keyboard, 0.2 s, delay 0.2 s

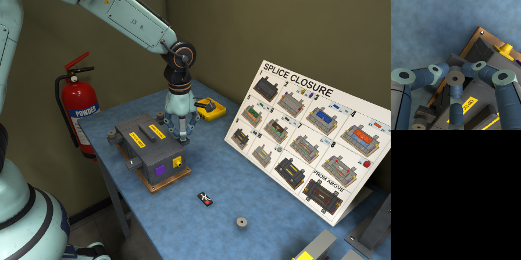R -50 471 611, -1 100 0, -81 0 -59, 19, tips 0 -18 145, 14 8 146, -14 9 146. Base. Camera 581, -1 60 80, 100 2 0

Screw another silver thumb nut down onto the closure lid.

> r3 q7 x13 thumb 0 -9 4 index 13 8 7 middle -12 9 7
